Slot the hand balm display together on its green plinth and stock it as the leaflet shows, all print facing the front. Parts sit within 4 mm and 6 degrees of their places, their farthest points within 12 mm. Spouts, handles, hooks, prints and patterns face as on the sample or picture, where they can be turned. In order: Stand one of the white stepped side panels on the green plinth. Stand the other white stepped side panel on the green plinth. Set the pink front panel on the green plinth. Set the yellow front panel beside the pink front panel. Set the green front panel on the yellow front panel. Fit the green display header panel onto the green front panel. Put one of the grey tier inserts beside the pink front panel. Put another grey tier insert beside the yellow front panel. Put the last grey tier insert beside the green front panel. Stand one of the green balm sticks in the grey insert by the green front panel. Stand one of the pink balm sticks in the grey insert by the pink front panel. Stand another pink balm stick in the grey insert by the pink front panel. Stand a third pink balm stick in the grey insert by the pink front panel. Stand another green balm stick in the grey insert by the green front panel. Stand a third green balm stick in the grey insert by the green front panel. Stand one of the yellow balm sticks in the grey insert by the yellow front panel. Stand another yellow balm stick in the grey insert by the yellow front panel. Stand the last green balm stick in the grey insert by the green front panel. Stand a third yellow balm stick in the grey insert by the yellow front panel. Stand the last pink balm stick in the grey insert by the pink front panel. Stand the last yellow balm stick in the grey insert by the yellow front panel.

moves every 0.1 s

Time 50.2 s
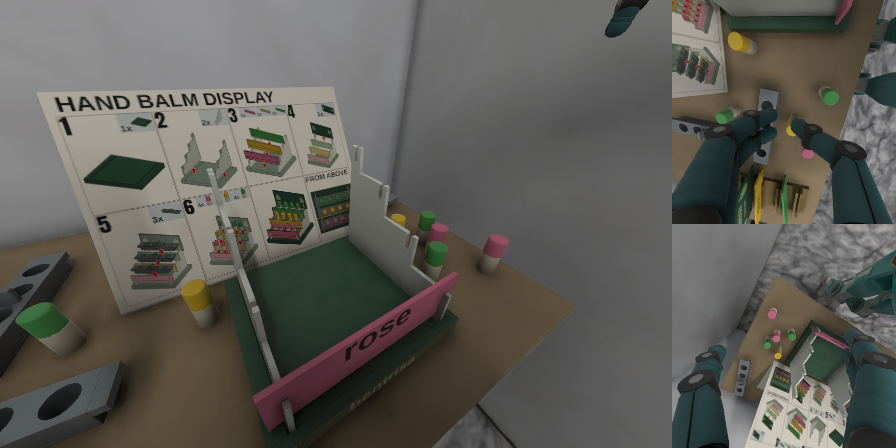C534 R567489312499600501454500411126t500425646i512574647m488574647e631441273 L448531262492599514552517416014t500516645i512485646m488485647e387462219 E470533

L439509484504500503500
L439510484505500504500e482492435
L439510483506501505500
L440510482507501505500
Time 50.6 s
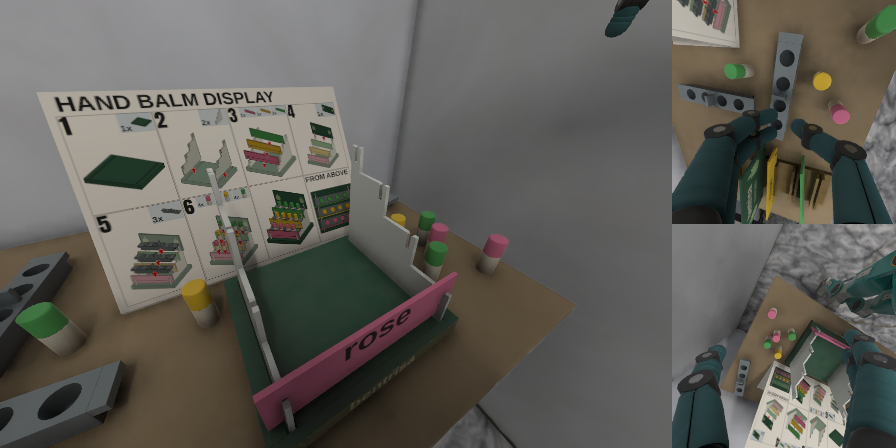C534 R567489312499600501454500411126t500425646i512574647m488574647e631441273 L421535255487597522550525417014t500516645i512485646m488485647e378459190 E470533

L439510479508501505500
L440509478508501506500
L441509476508500505500
L442509476507500505500
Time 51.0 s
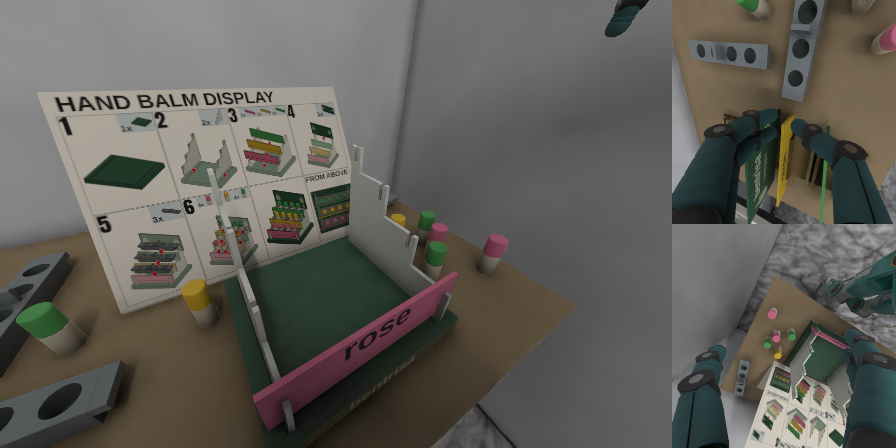C534 R567489312499600501454500411126t500425646i512574647m488574647e631441273 L394539246481592533547538420014t500516645i512485646m488485647e381454163 E470533

L442508475506501504500
L443507474506501503500
L445506474505500503500
L450505476
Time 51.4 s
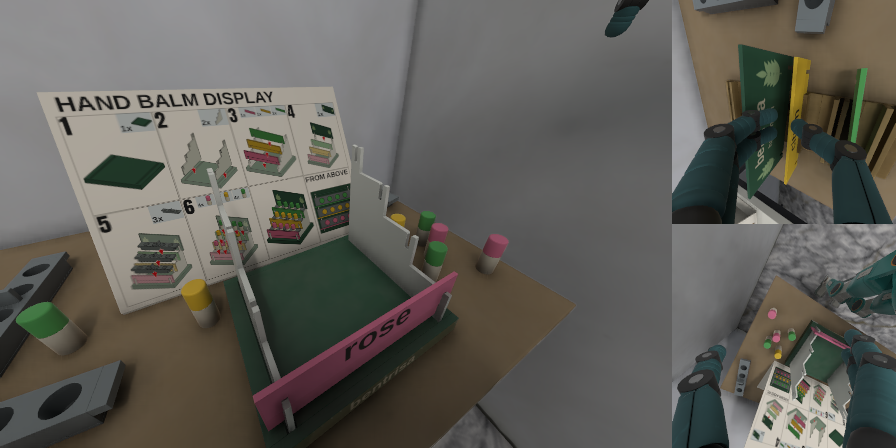C534 R567489312499600501454500411126t500425646i512574647m488574647e631441273 L366543233476588541544548424014t500516645i512485646m488485647e387448149 E470533

L463504482501500501500
L476504489
L488503495
hold
